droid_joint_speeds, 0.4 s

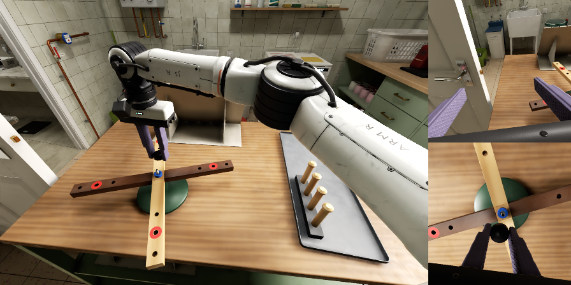R joints 99 -4 -93 49 -81 94 -97, 552 23 158, 1 -1 -100, 50 87 -1, 33. L joints -7 61 51 134 -104 78 14, 450 398 331, 89 -16 -42, -17 -98 0, 128. Torso joints 342. Base. Camera 152 -24 502, 74 -23 -63, -30 -95 0

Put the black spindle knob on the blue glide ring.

[-0.04, -0.04, -0.02, -0.04, -0.02, -0.03, -0.01, 0.82, 0.00, -0.01, 0.01, 0.00, 0.00, 0.00, -0.01, 0.00, 0.000, 0.000, 0.000, 0.000]
